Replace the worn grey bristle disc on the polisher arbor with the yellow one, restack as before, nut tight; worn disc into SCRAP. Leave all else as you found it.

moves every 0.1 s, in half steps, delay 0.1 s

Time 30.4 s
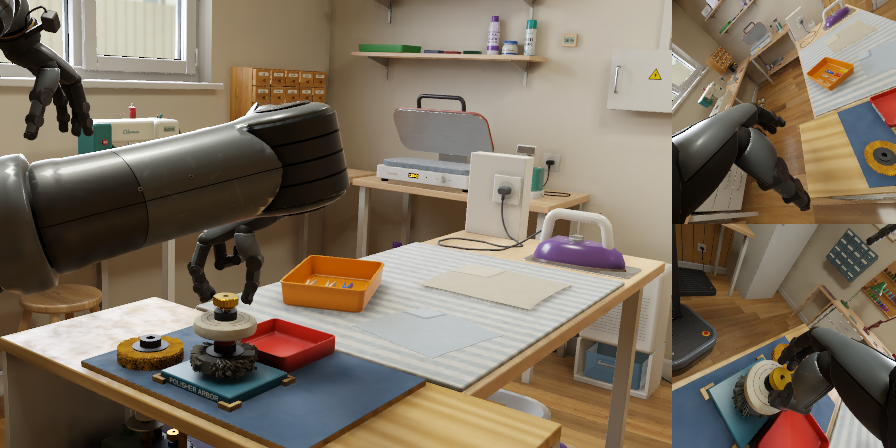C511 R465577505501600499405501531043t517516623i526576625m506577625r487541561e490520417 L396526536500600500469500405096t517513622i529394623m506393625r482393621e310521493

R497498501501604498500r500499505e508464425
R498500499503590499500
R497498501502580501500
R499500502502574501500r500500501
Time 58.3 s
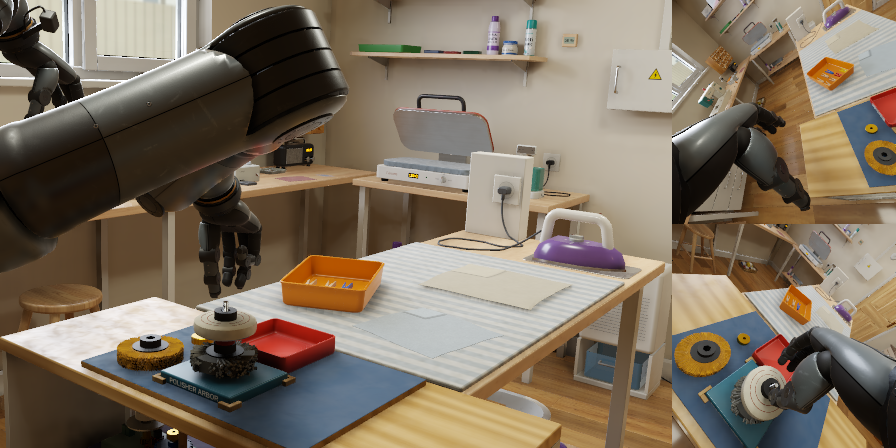C511 R463575507500600500532500595038t517519623i526575625m506574624r487540567e489503402 L396526536500600500469500405096t517513622i529394623m506393625r482393621e309521493

R501520498
R497506501
hold
hold
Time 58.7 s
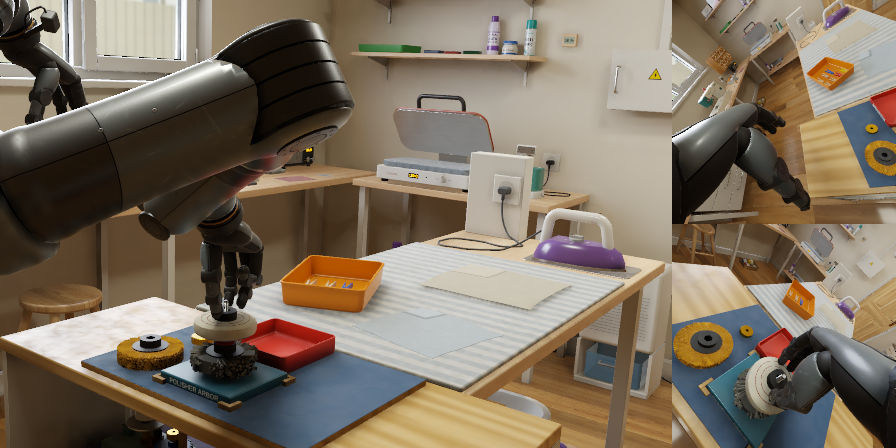C511 R464581506500600500532500595038t517519623i526575625m506574624r487540567e489504402 L396526536500600500469500405096t517513622i529394623m506393625r482393621e309521493

hold
R501502498
R500506500
R500508500
R500508500
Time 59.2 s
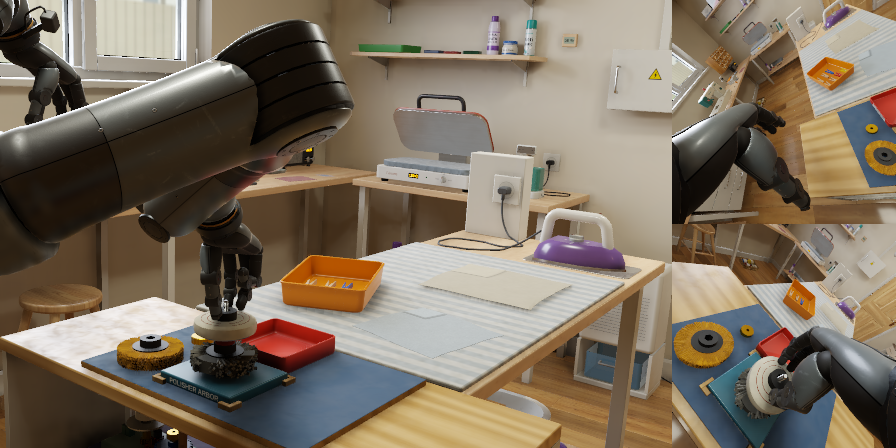C511 R464582506500600500532500595038t517519623i526575625m506574624r487540567e489505403 L396526536500600500469500405096t517513622i529394623m506393625r482393621e309521493

R500508500
R500508500
R500506500
R500500500
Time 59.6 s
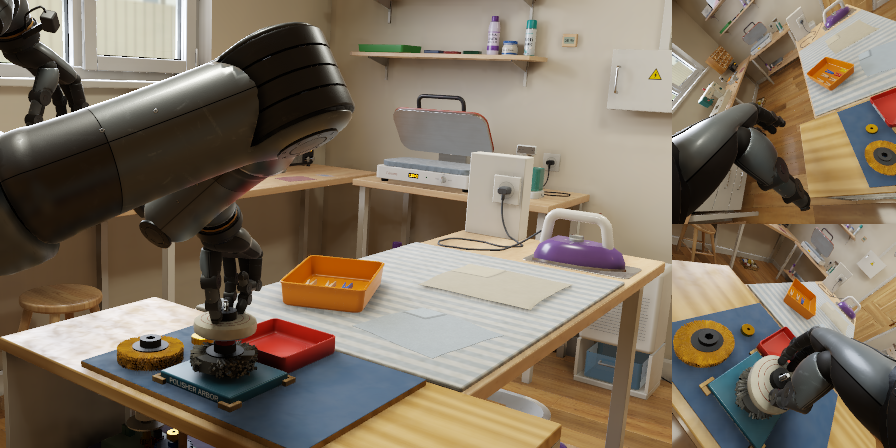C511 R464583506500600500532500595038t517519623i526574624m506574624r487540567e490505403 L396526536500600500469500405096t517513622i529394623m506393625r482393621e309521493

hold
R500500500
hold
hold
hold
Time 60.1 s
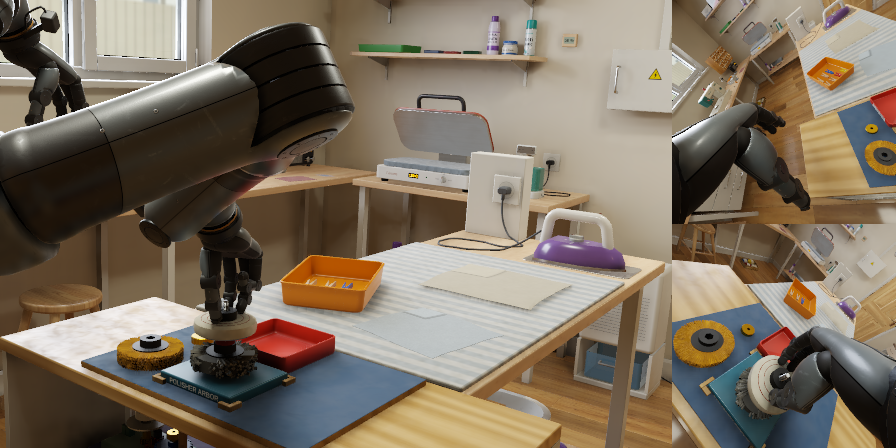C511 R464583506500600500532500595038t517519623i526574624m506574624r487540567e490505403 L396526536500600500469500405096t517513622i529394623m506393625r482393621e309521493

Rt500504500i500496500m500496500
Rt500510500i499490500m500491500
R501500498t500506500i500498500m500498500r500500499
Rt501513498i500495499m500495499r500500497
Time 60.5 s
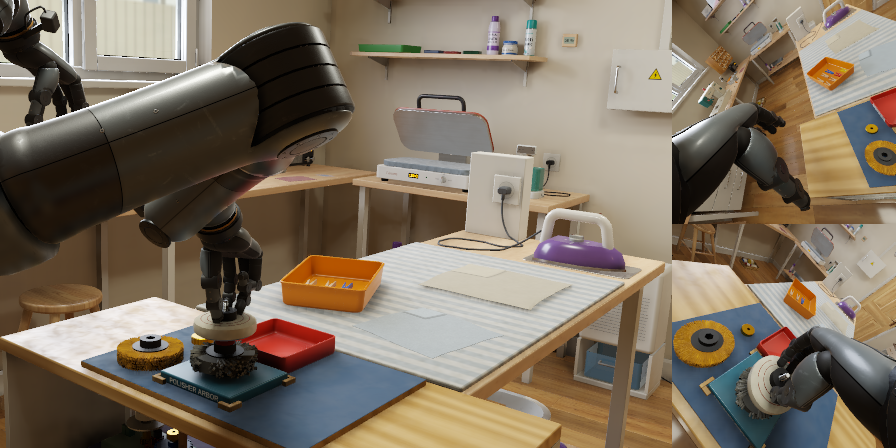C511 R464583506500600500532500595027t517525623i526569625m506568624r487540567e490505403 L396526536500600500469500405096t517513622i529394623m506393625r482393621e309521493

Rt502516495i500494498m500495497
Rm500494498r500500497
R501500503t501515495i500494498m500494498r500500497
Ri500493498r500500497
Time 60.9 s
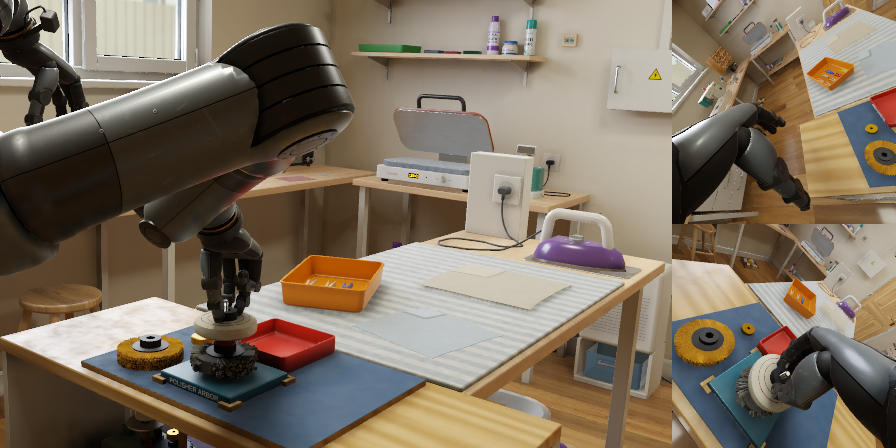C511 R464583506500600500532500595022t517528622i525568624m506567623r487540563e490505403 L396526536500600500469500405096t517513622i529394623m506393625r482393621e309521493

Rt501517495i499492498m500493498r500500497
Rr500500497
Rt502518495i499492498m500493498
R501496503r500501497
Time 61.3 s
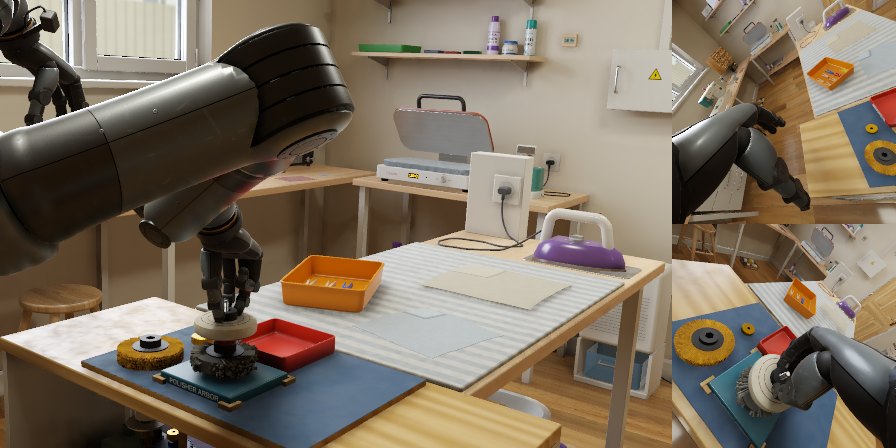C511 R464583506500600500532500595022t517528623i525567624m506566623r487541560e490505403 L396526536500600500469500405096t517513622i529394623m506393625r482393621e309521493

R499486502
R499470502
R499448502r500501499
R503434499
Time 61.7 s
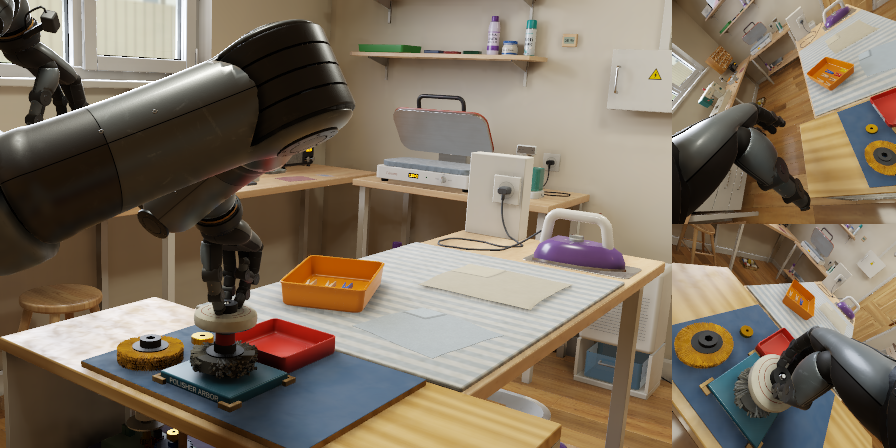C511 R464579506500600500532500595022t517529623i525567624m506566624r487542557e490505402 L396526536500600500469500405096t517513622i529394623m506393625r482393621e309521493

R510428495
R524442480
R549470457
R570496442
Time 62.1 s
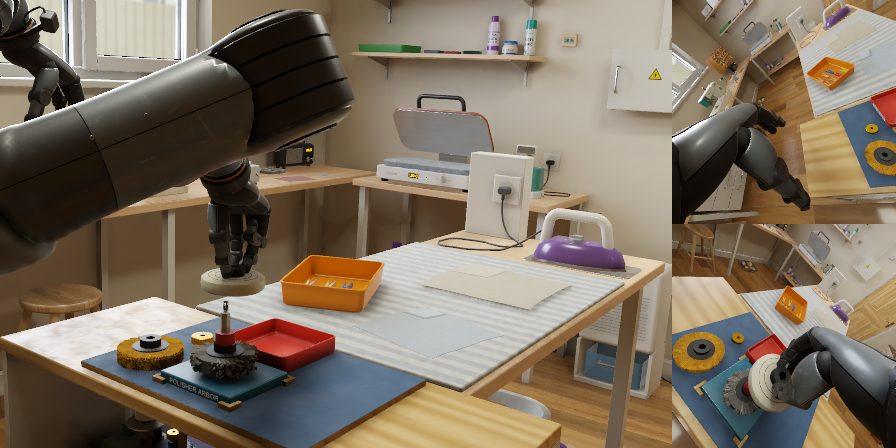C511 R468566503500600500532500595021t517529623i525567624m506567624r486542557e490503396 L395526537500600500469500405096t517513622i529394623m506393625r482393621e309521493

R578508437
R575520438
R567538445
R554560453
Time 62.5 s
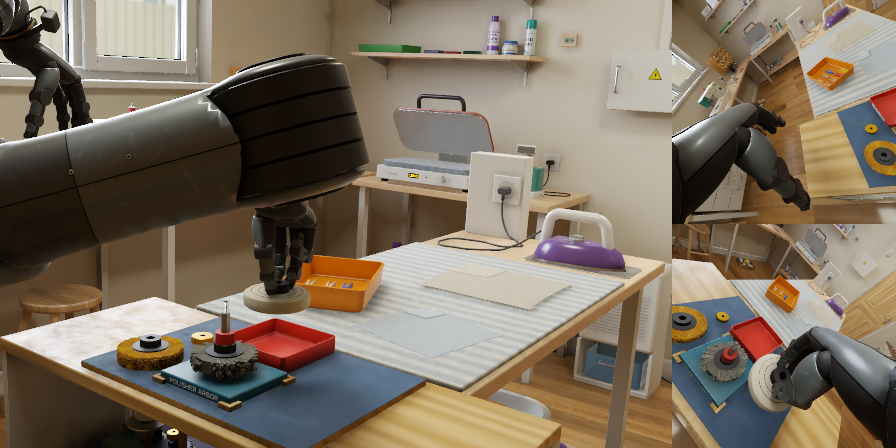C511 R485569490500600500532500595021t517529623i525567624m506567624r486542557e492511378 L396526536500600500469500405096t517513622i529394623m506393625r482393621e309521493

R537580471
R521592485
R508594495
R501586498
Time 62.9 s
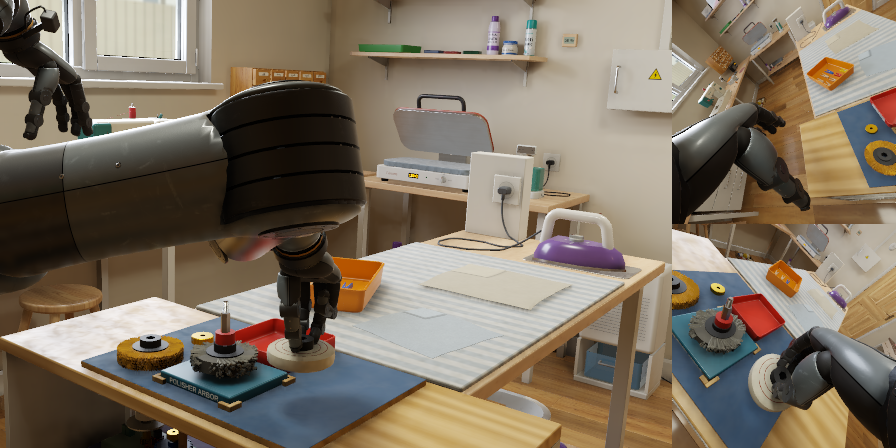C511 R492587484500600500532500595021t517529623i525567624m506567624r486542557e492515373 L396526536500600500469500405096t517513622i529394623m506393625r482393621e309521493

R498566499
R498546499
R498530499
R501518498
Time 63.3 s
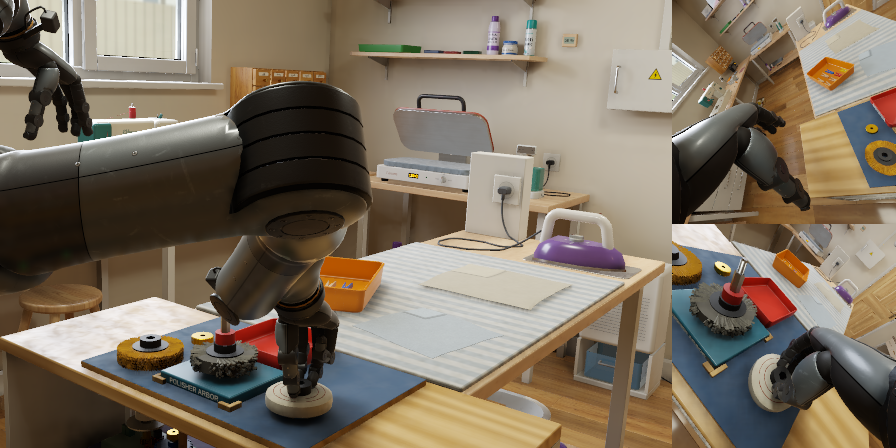C511 R492601484500600500532500595021t517529623i525567624m506567624r486542557e494516378 L396526536500600500469500405096t517513622i529394623m506393625r482393621e309521493

R500508500
hold
hold
Rt502514496i499492499
Rt501506498i500497499m500497499
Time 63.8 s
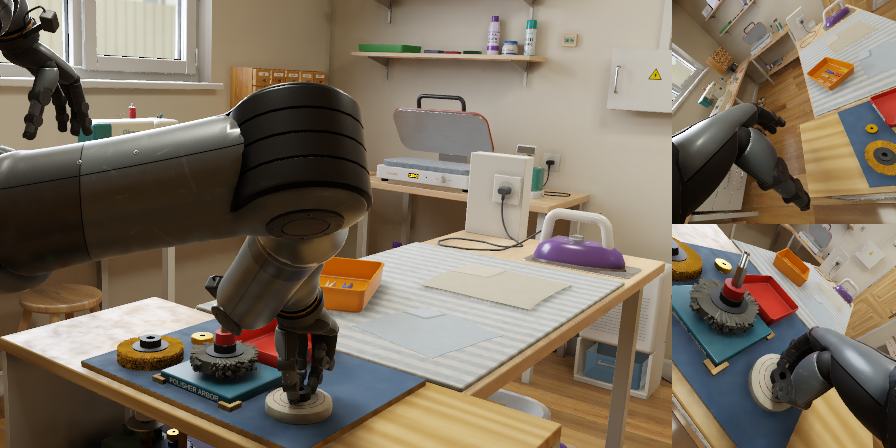C511 R491602484500600500532500595021t517529623i525567624m506567624r486542557e494516379 L396526536500600500469500405096t517513622i529394623m506393625r482393621e309521493

Rt500499500i500501500m500501500
hold
Rt500499500i500502500m500502500
Rt500499500i500502500m500502500
hold
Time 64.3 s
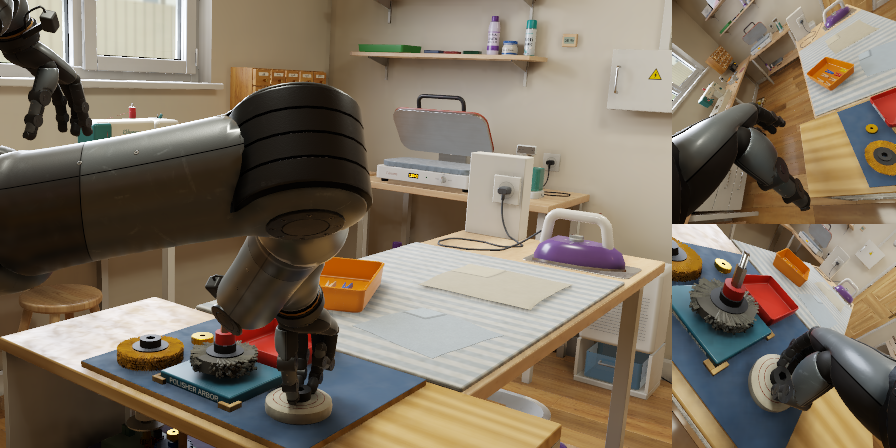C511 R492602484500600500532500595025t517527623i526569624m506569624r486542557e494516379 L396526536500600500469500405096t517513622i529394623m506393625r482393621e309521493

R500492500t500496500i500505500m500504500
R500480500t500495500i501505500m500503500
R502454501t500495500r500499502
R500432500i500500501m500502501r500499505
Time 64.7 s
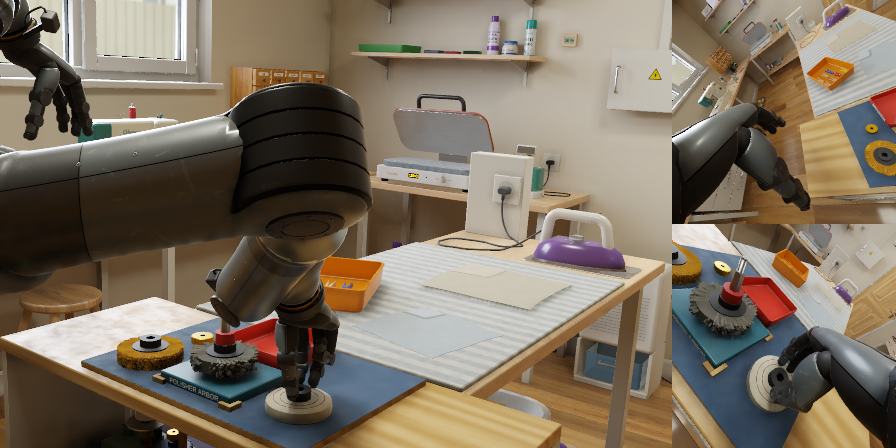C511 R492599484500600500532500595033t517523623i526574624m506572624r486542557e494516378 L396526537500600500469500405096t517513622i529394623m506393625r482393621e309521493

R492412505t500498501r500498506
R487402511i500500501m500500501r500499508
R467412527i500499500
R447430545
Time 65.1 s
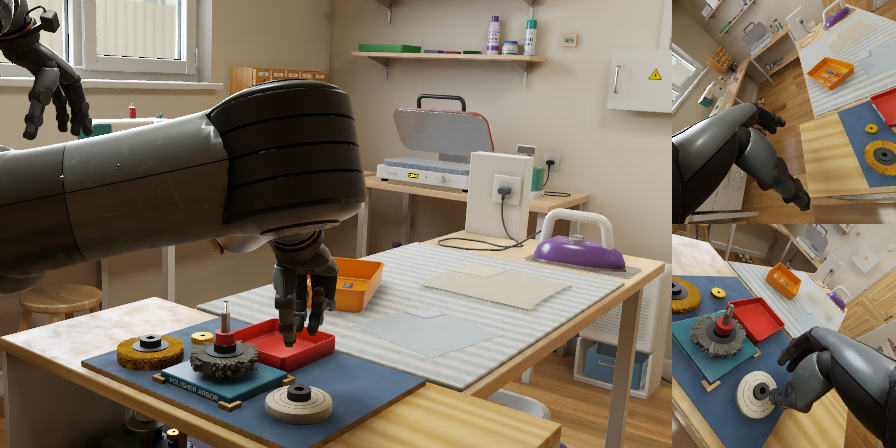C511 R490580486500600500532500595037t517520624i526574625m506573625r487540565e492515373 L396526536500600500469500405096t517513622i529394623m506393625r482393621e309521493

R432458557
R423482565
R420500566
R426512560
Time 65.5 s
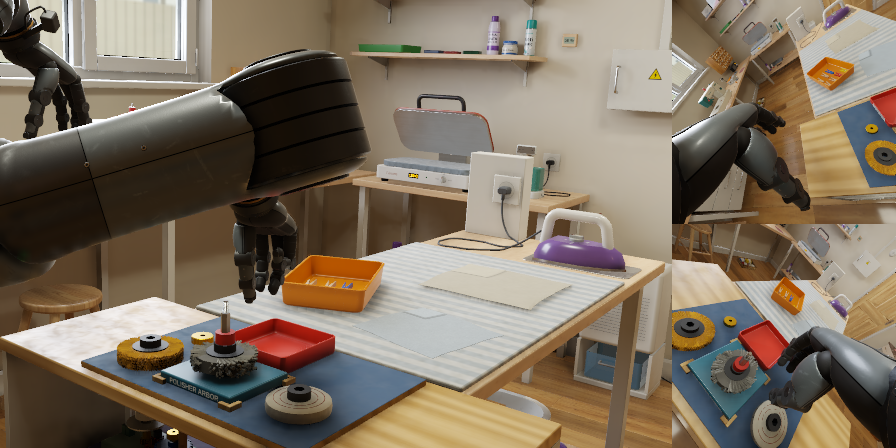C511 R474572498500600500532500595036t517520624i526573625m506573625r487540567e493510386 L396526536500600500469500405096t517513622i529394623m506393625r482393621e309521493

R446536542
R471560525
R489568510
R499562502
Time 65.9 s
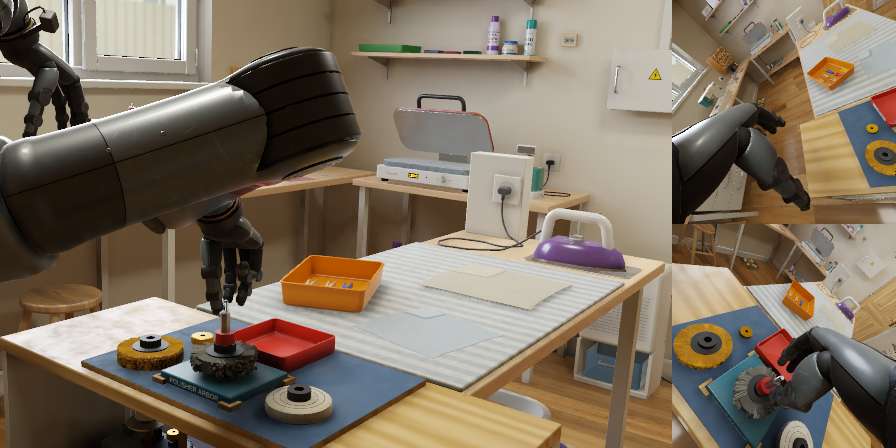C511 R464581507500600499532501595036t517520624i526573625m506573625r487540567e492510401 L395526537500600500469500405096t517513622i529394623m506393625r482393621e309521493

R501548498e501512514
R499532497t500502500i500499500m500498500e500504507
R498518499t500505500i499493500m500494500
R501510498t500505500
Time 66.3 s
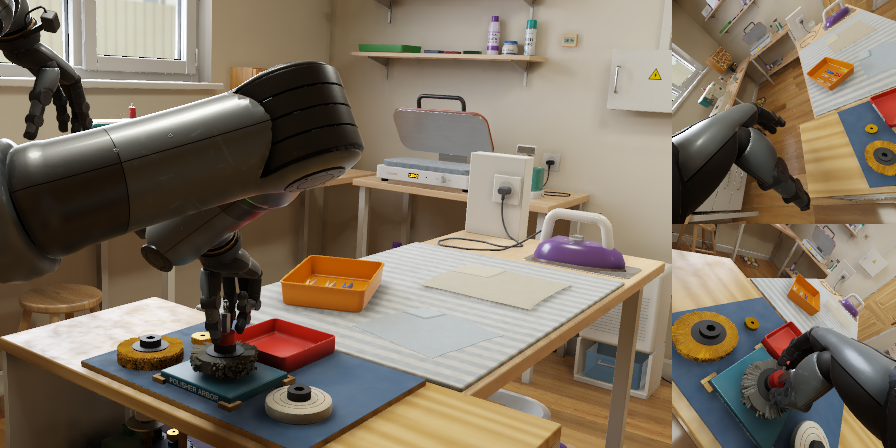C511 R463591507500600500532500595034t517521624i526572625m506572625r487540567e492512405 L396526536500600500469500405096t517513622i529394623m506393625r482393621e309521493

Rt500505500m500494500
Rt500504500i500496500m500495500
R500500500t500504500i500497500
Rt500502499i500499500m500499499
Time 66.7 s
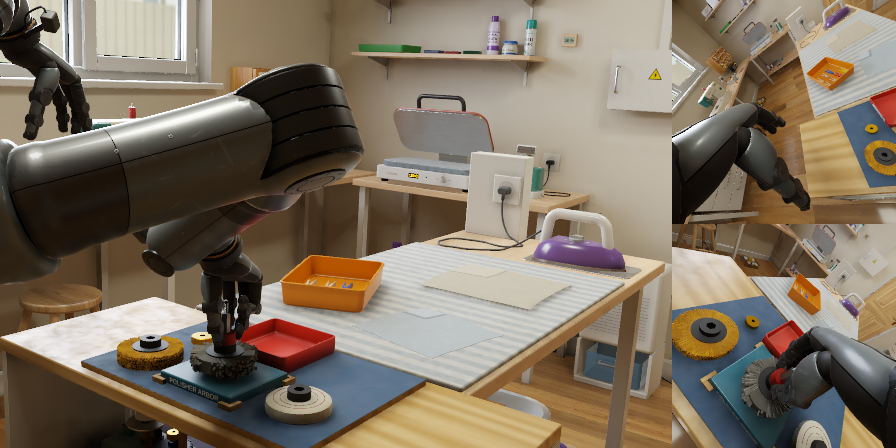C511 R464592507500600500532500595022t517526624i525565625m506564625r487540567e492513405 L396526536500600500469500405096t517513622i529394623m506393625r482393621e309521493

Rt501506498i500498499m500497498r500500498
Rt501510497i500496498m500496497r500500497
Rt501511497m500496498
Rt501511498i500495499m500495499r500500497
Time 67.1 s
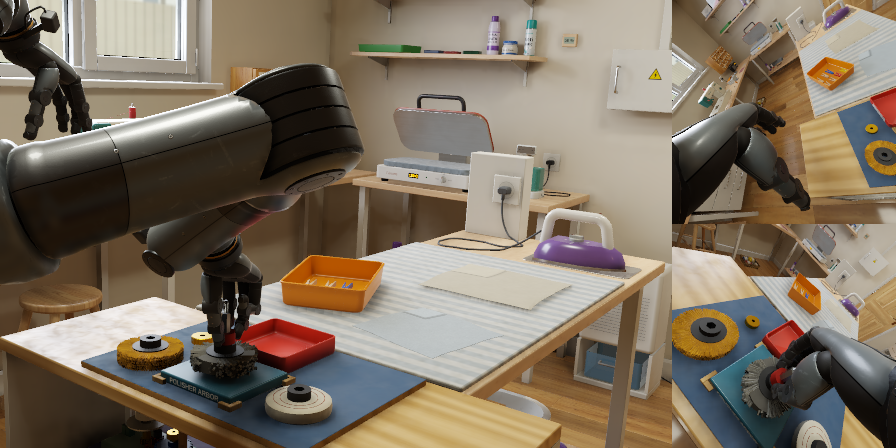C511 R464592506500600500532500595019t517528623i525564624m506563624r487540564e492513405 L396526536500600500469500405096t517513622i529394623m506393625r482393621e309521493

Rr500500497
R499490502t501511497r500500497
R500478500t501512497i500495499r500500497
R500458500t501513496i500494498
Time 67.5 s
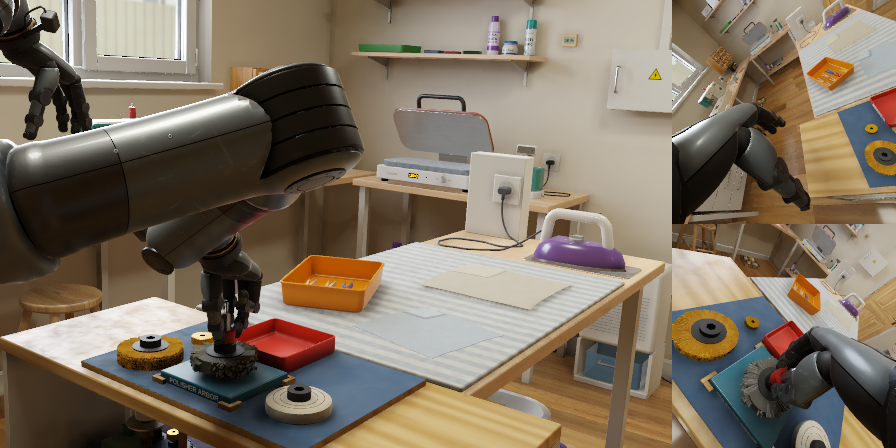C511 R464590507500600500532500595019t517528623i525564624m506562624r487540561e492513405 L396526536500600500469500405096t517513622i529394623m506393625r482393621e309521493

R499438502t501514496m500494498r500501497
R500424500i499493498
R506422501r500501498
R532442501t502514496r500501499
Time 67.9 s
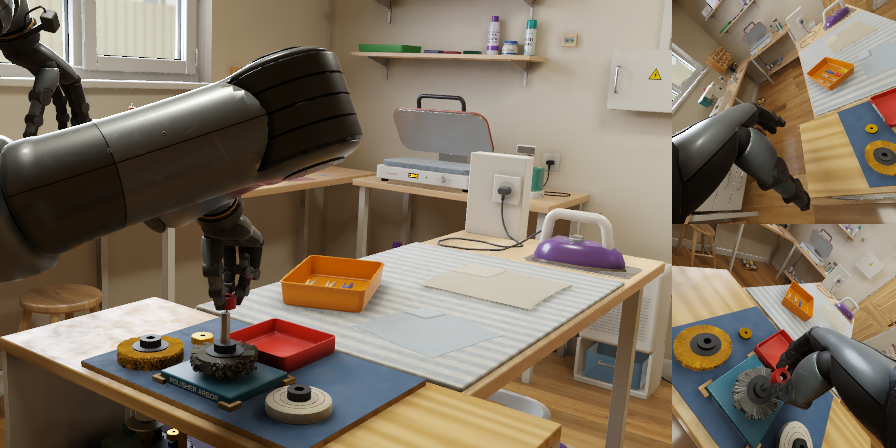C511 R464576507500600500532500595018t516528623i525564624m506562624r487541558e492509401 L396526536500600500469500405096t517513622i529394623m506393625r482393621e309521493

R567468501
R591490501e502500478
R602506501e501502482
R600522500
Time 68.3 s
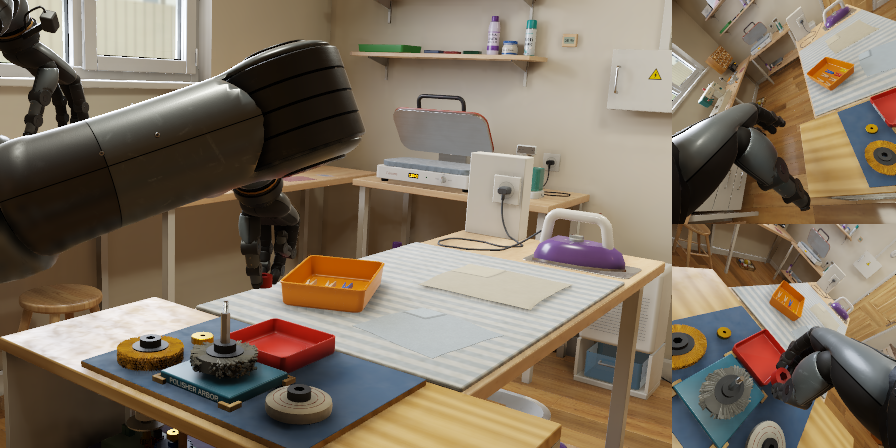C511 R479571507500600500532500595018t517529623i525564624m506562624r487542557e492508396 L396526536500600500469500405096t517513622i529394623m506393625r482393621e309521493

R592542500
R570566500
R544588501
R522598499
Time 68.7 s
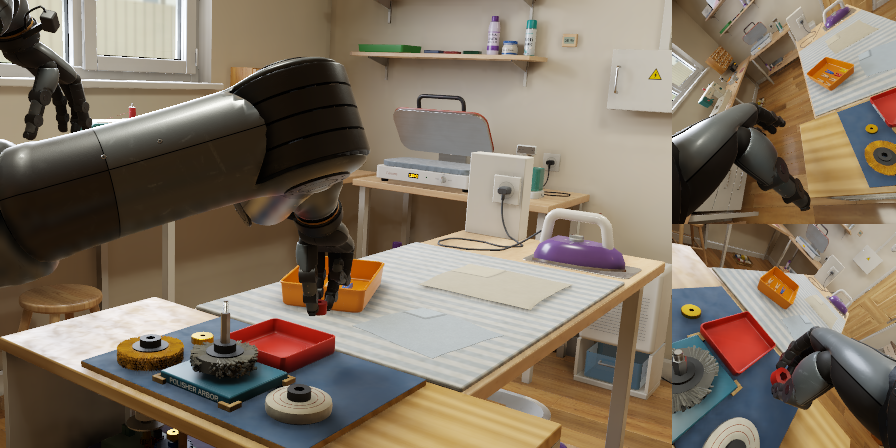C511 R497582507500600499532501595018t517529623i525564624m506562624r487542557e493511395 L396526536500600500469500405096t517513622i529394623m506393625r482393621e309521493

R507596500e504522524
R500582500e503518523
R498562499
R499542497
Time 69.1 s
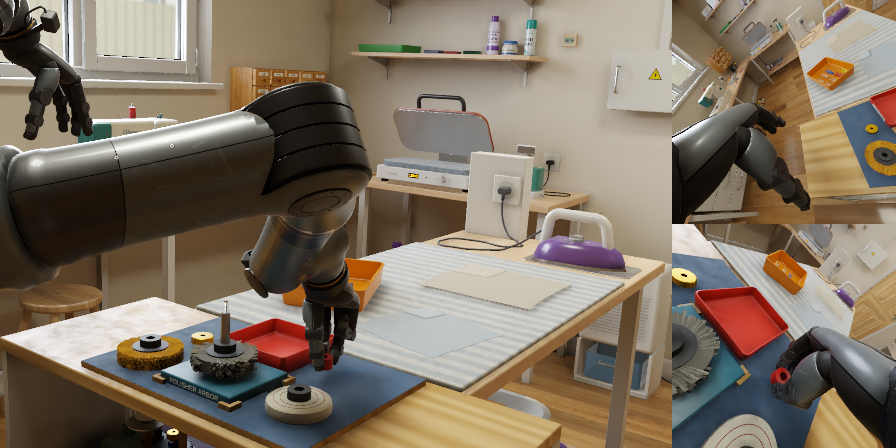C511 R499602508500600499532501595018t517529623i525564624m506562624r487542557e494516401 L396526537500600500469500405096t517513622i529394623m506393625r482393621e309521493

R498526499
R500514500
hold
hold
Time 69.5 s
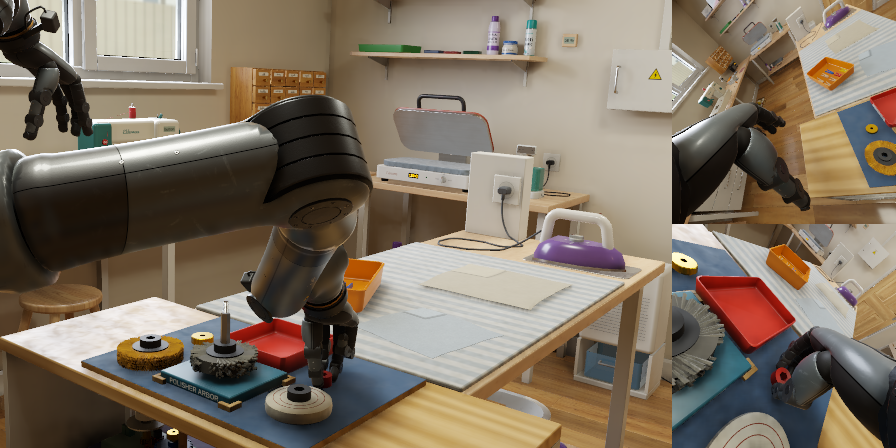C511 R499607507500600500532500595018t517529623i525564624m506562624r487542557e494519403 L396526536500600500469500405096t517513622i529394623m506393625r482393621e309521493

hold
Rt502512497i500494498m500495498
Rt501505499i500497499m500498499
Rt500499500i500501500m500501500
Ri500501500
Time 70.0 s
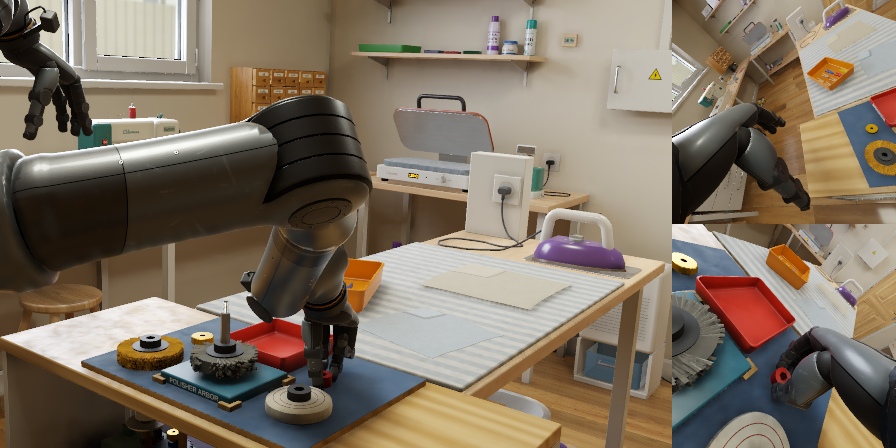C511 R499607507500600500532500595018t517528623i525564624m506562624r487542557e494519403 L396526536500600500469500405096t517513622i529394623m506393625r482393621e309521493

Rt500498500i500502500m500502500
hold
hold
R500490500t500494500i501507500m500509500r500499502
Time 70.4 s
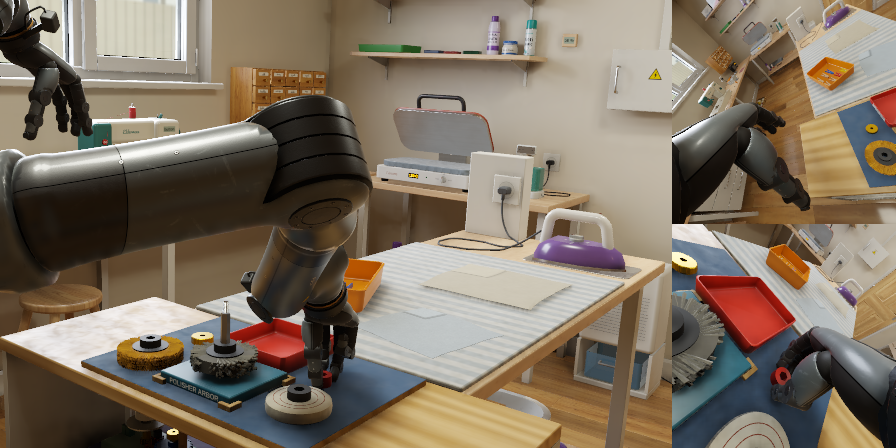C511 R499607507500600500532500595023t517526623i525566624m506565624r487542557e494519403 L396526536500600500469500405096t517513622i529394623m506393625r482393621e309521493

R500478500t500494500i501510500m500510500r500499505
R499456502t500494500i501507500r500499505
R497436501m500503500r500499506
R496416500r500499505
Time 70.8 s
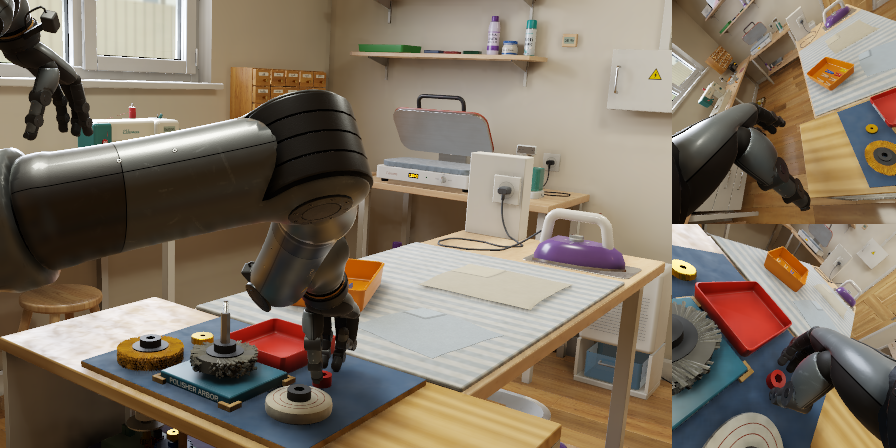C511 R499602507500600500532500595037t517521623i526575624m506574624r487541561e494518401 L396526537500600500469500405096t517513622i529394623m506393625r482393621e309521493

R496402500
R479400499r500500502e492468479
R458410500
R433434502
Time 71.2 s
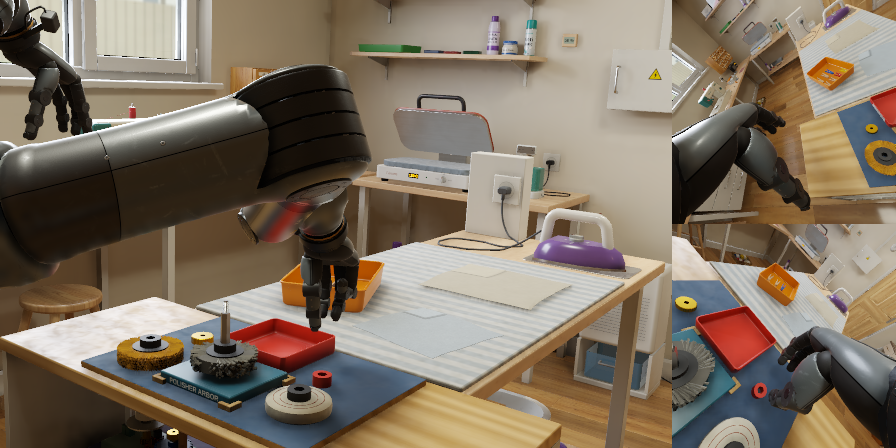C511 R497582507500600500532500595039t517519623i526575624m506575624r487540566e493512396 L396526536500600500469500405096t517513622i529394623m506393625r482393621e309521493

R411460500
R400482500
R400498500
R411518500
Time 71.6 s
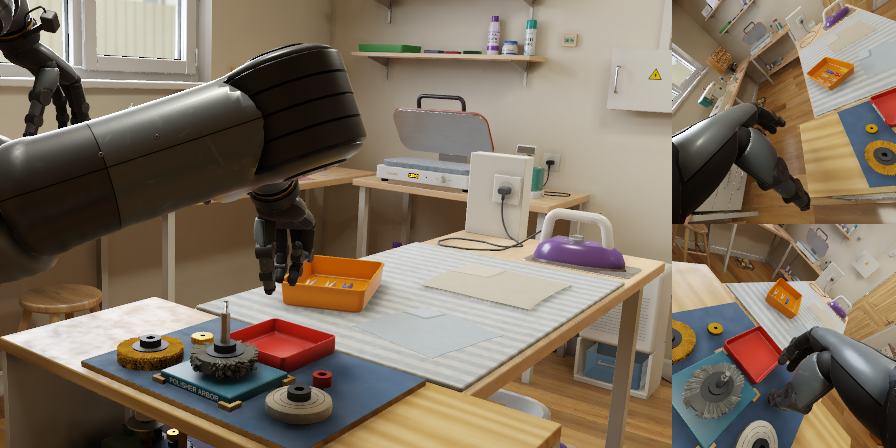C511 R479572507500600500532500595039t517519623i526575624m506575624r487540566e492509396 L396526536500600500469500405096t517513622i529394623m506393625r482393621e309521493

R433540499e494496529
R461558499
R484572500
R498572499500500500500
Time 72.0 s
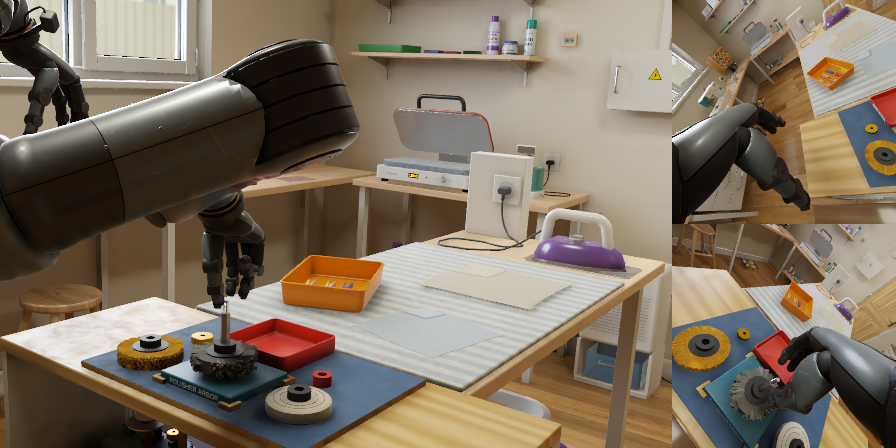C511 R464579507500600500532500595039t517519623i526575624m506575624r487540566e491509402 L396526536500600500469500405096t517513622i529394623m506393625r482393621e309521493

R503562499
R500544500
R498530499t500501500i500499500m500499500
R500518500t500507500i499494500m500493500
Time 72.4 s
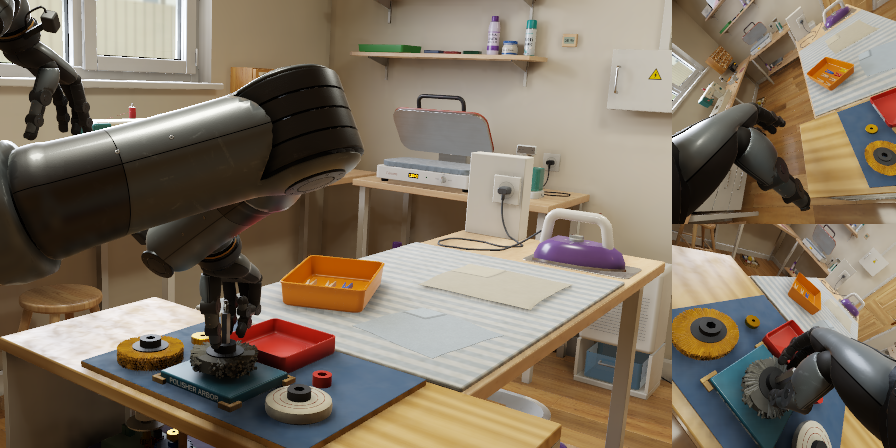C511 R464593507500600500532500595039t517519623i526575624m506575624r487540566e492513406 L396526536500600500469500405096t517513622i529394623m506393625r482393621e309521493

R501508498i499493500
R501504498t500504500i500499500m500498500
Rt501510498i500497499m500498498r500500497
Rt502517495i500494498m500495497
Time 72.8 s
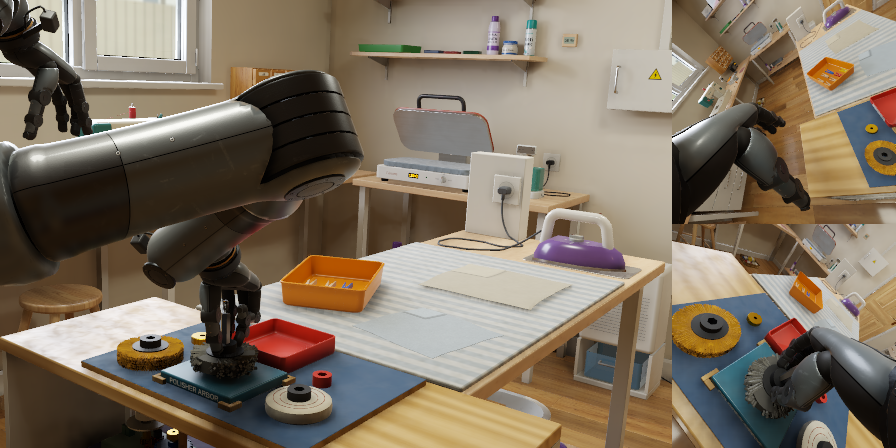C511 R464595507500600500532500595029t517524623i526570624m506569624r487540566e492514406 L396526536500600500469500405096t517513622i529394623m506393625r482393621e309521493

Rt502518495m500494497r500500497
Rt502518495i500494499m500493498r500500497
Rm500493499r500500497
Ri500494500m500492499r500500497
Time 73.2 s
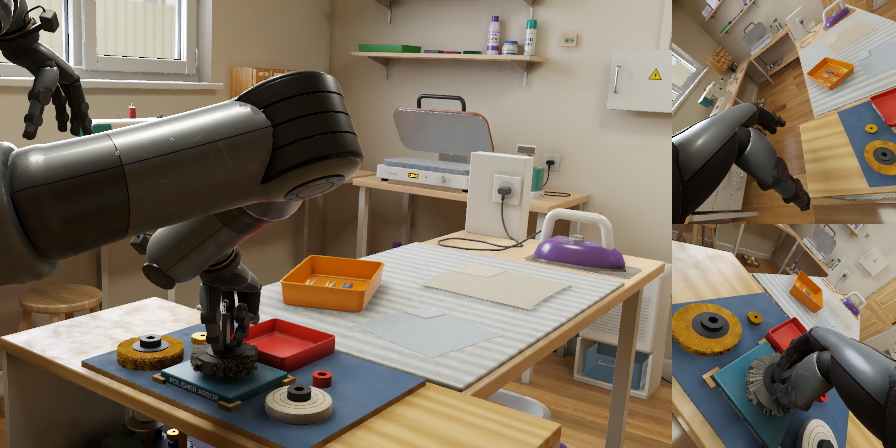C511 R464595506500600500532500595023t517528622i525567623m506567623r487540563e492514406 L396526536500600500469500405096t517513622i529394623m506393625r482393621e310521493

Rt502518495i499493499m500492498r500500497
hold
R501494503r500501498
R501482503
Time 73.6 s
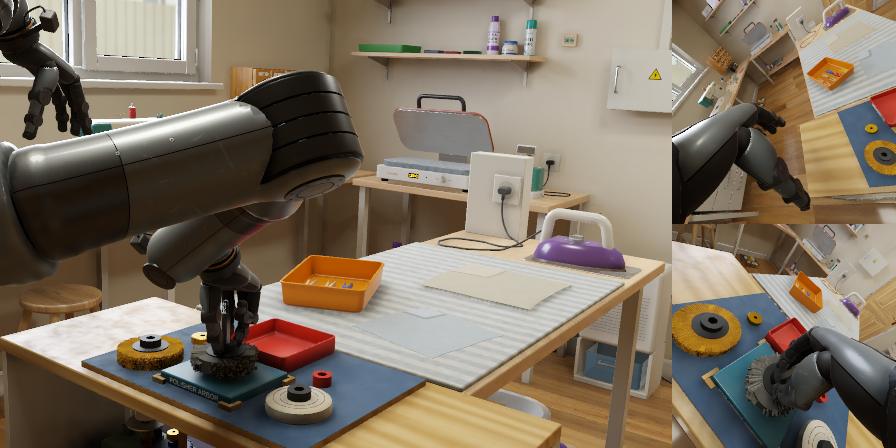C511 R464595506500600500532500595022t517527623i525566624m506566624r487540559e492514406 L396526536500600500469500405096t517513622i529394623m506393625r482393621e310521493

R501458503
R499434502r500501499e494472482
R499420502
R501416503
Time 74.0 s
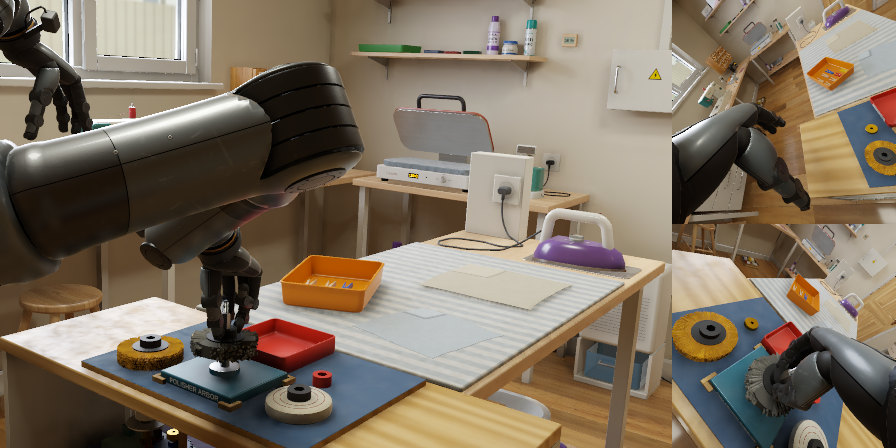C511 R464587506500600500532500595022t517527623i525566624m506566624r487542558e492511404 L396526536500600500469500405096t517513622i529394623m506393625r482393621e310521493

R500416504
R500418507
R515436525t501516496r500501499
R533458550t501512497i500496499m500495498e488484530
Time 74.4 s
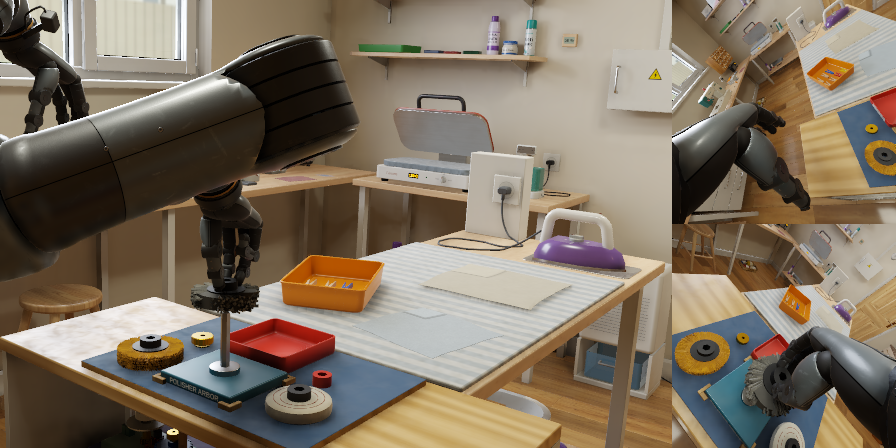C511 R464570507500600500532500595022t517528623i525567624m506566624r487542557e491507400 L396526536500600500469500405096t517513622i529394623m506393625r482393621e309521493

R545484572t501514497i500495499m500494498e485488552
R552502583t501516495i500493498m500493497e482498564
R554522584t501517495m500492497e482512568
R550538580t502519495i499490498m500490497e482522568
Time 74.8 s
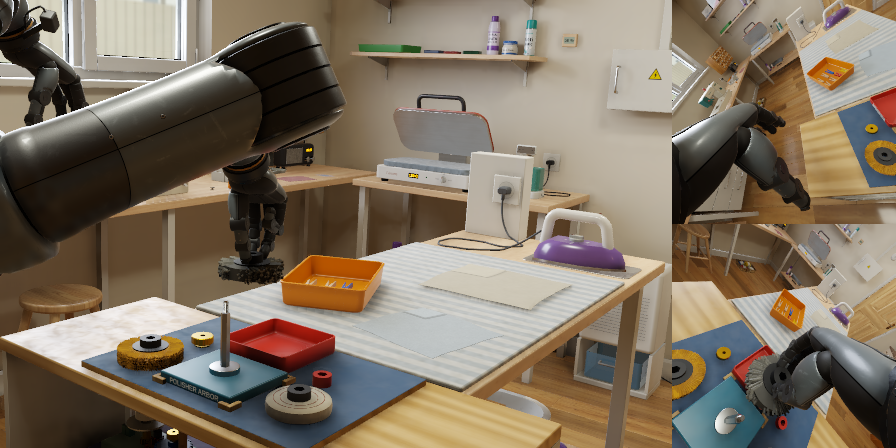C511 R473565521500600499532501595022t517528623i525567624m506567624r486543556e487505411 L396526536500600500469500405096t517513622i529394623m506393625r482393621e309521493

R538562561e488532558
R525586539e494538545
R515598518e498536529
R507598504e502536520
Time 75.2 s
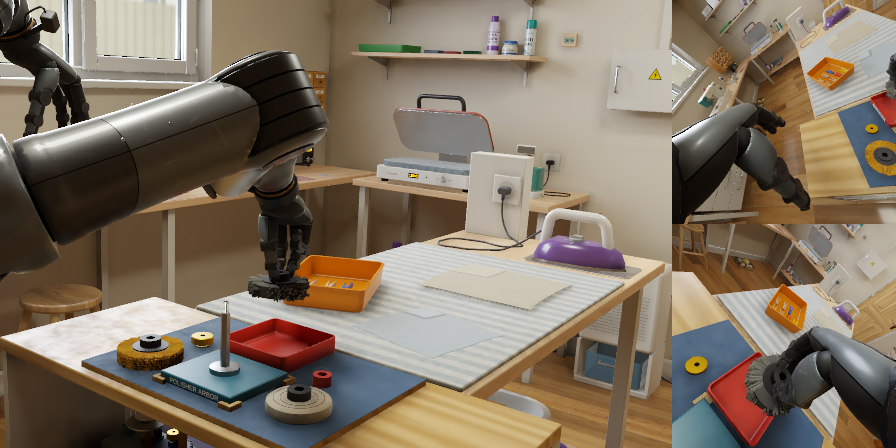C511 R481578535500600499532501595022t516529623i525567625m506567624r486543556e484511424 L396526537500600500469500405096t517513622i529394623m506393625r482393621e309521493

R501582498e502530513
R498562499
R498542499t502517495i499491498
R499528497t502512496i500494498m500492497
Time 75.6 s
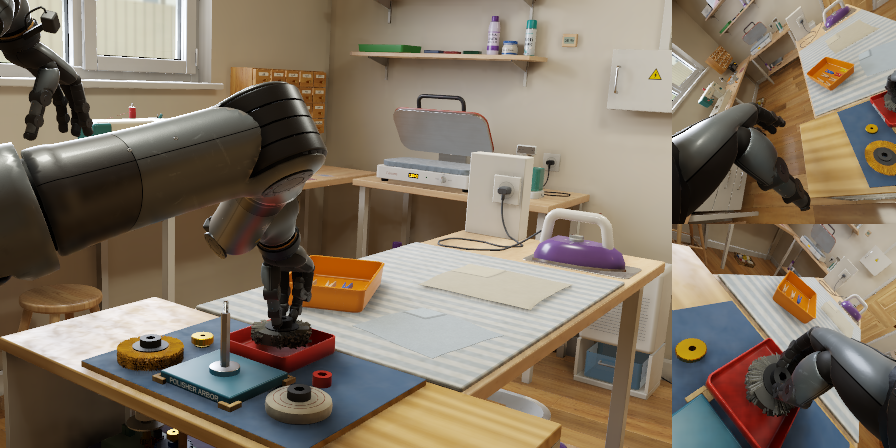C511 R482596536500600499532501595022t516529623i525567625m506567624r486543556e484518428 L396526537500600500469500405096t517513622i529394623m506393625r482393621e309521493

R501512498t502514496i500493498
Rt502517495i499492498m500491497
Rt502520494i499491498m500490497
R500504500500500500500
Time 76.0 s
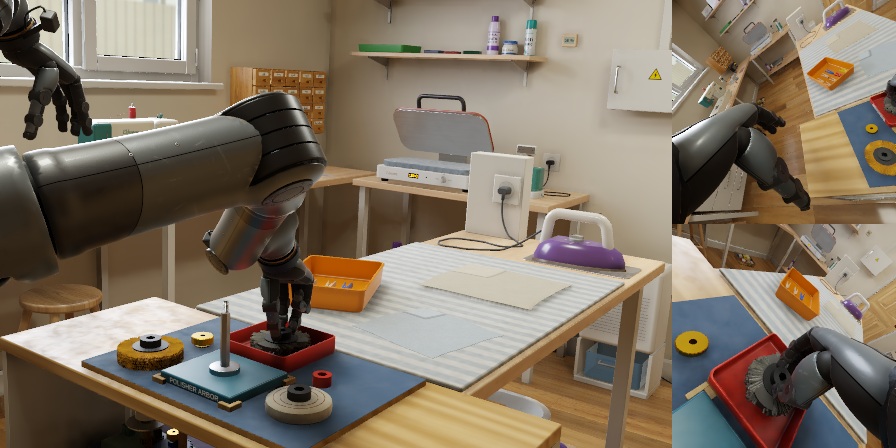C511 R482600536500600500532500595022t517528623i525566624m506566624r486543556e484520428 L396526536500600500469500405096t517513622i529394623m506393625r482393621e309521493

hold
R500500500
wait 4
R500500500
hold
hold
hold
Rt501511497i500495499m500495498
Rt500501500i500499500m500499500
Rt500499500i500501500m500501500
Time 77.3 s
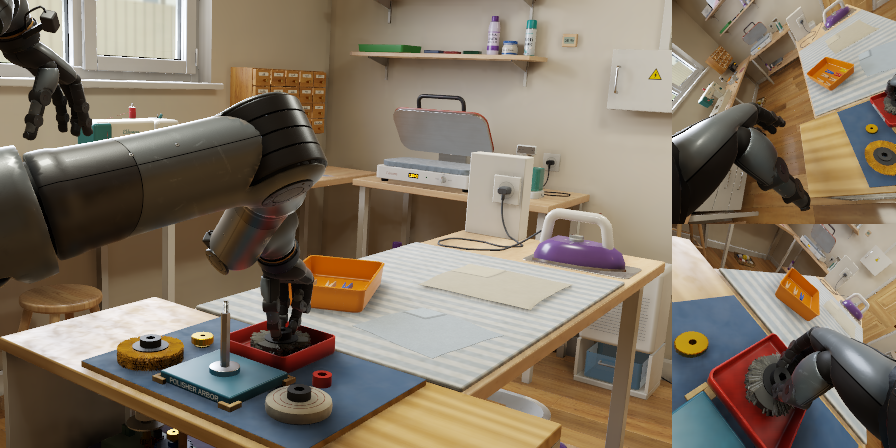C511 R482600536500600500532500595022t517528623i525566625m506566624r486543556e484520428 L396526536500600500469500405096t517513622i529394623m506393625r482393621e309521493

Rt500499500i500502500m500502500
Rt500499500i500502500m500502500
hold
R500496500t500496500i500505500m500504500
